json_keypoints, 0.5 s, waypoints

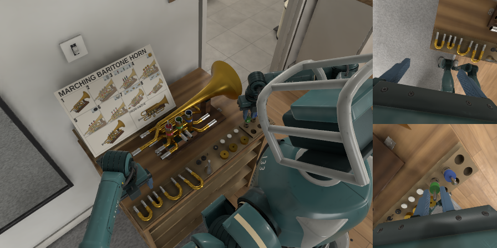R 407 -278 87, 0 0 -100, -50 -87 0, 24. L 349 328 247, 1 0 -100, 0 -100 0, 110. Base. Camera -20 396 1037, 48 -37 -80, -64 -77 -3
{"right": {"points": [407.3, -277.1, 206.6, 418.2, -258.6, 86.5, 396.4, -296.7, 86.7]}, "left": {"points": [348.3, 329.0, 367.4, 349.2, 263.5, 247.7, 349.2, 393.5, 247.1]}, "base": [0.0, 0.0, 0.000]}

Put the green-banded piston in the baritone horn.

{"right": {"points": [407.1, -277.3, 207.3, 412.2, -269.0, 87.3, 402.3, -286.4, 87.4]}, "left": {"points": [348.1, 329.1, 367.4, 349.1, 263.5, 247.7, 349.1, 393.5, 247.1]}, "base": [-0.1, 0.1, 0.000]}
